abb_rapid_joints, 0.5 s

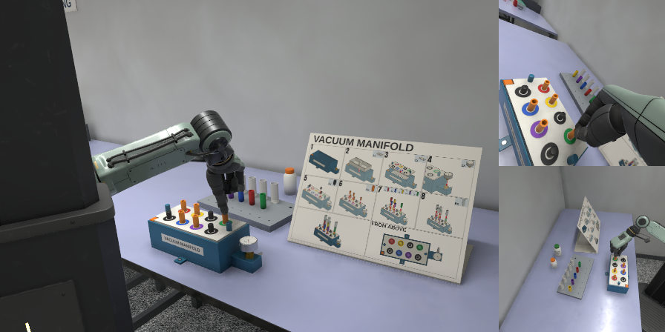R joints 90 -4 108 34 -80 -56, 209 -406 132, 6 -3 -100, 84 -54 7, 0, tips 19 48 149, 22 62 150, 8 53 78, -14 50 70. Torso joints 806. Base. Camera -722 -107 545, 88 -35 -31, -39 -92 -6
MoveAbsJ [89.7,-4.3,107.6,33.9,-80.3,-56.0], vmax, fine, tool0;
g_MoveTo 0.0;
Set_thumb [18.5,48.0,148.9];
Set_index [22.4,61.5,150.1];
Set_middle [8.1,52.9,77.9];
Set_ring [-13.5,50.2,69.8];
Set_torso [805.5];
Set_base [0.0,0.0,0.0];

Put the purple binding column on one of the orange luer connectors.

MoveAbsJ [89.7,-4.2,108.2,34.0,-80.8,-55.7], vmax, fine, tool0;
Set_thumb [20.7,61.0,145.0];
Set_index [24.3,51.2,146.4];
Set_middle [8.1,52.7,84.7];
Set_ring [-13.5,49.1,76.3];
Set_torso [806.4];
